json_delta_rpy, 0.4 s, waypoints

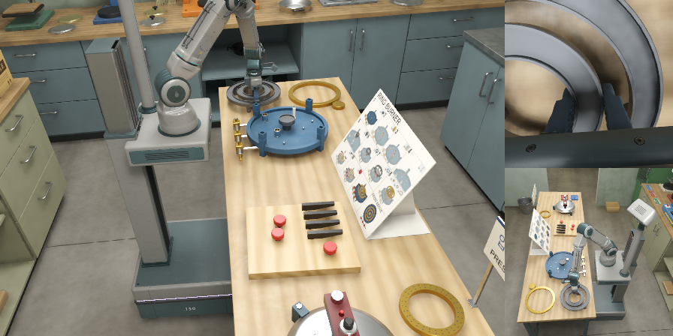R 366 289 33, 0 0 -100, 8 -100 0, 28. Base. Camera 313 -1391 922, 1 80 -60, 100 -5 -5

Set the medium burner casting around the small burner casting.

{"arm": {"position": {"x": 0.2, "y": 0.3, "z": 12.8}, "grip": 0.00}, "base": {"forward": 0.1, "left": 0.0, "turn_left": 0.0}}
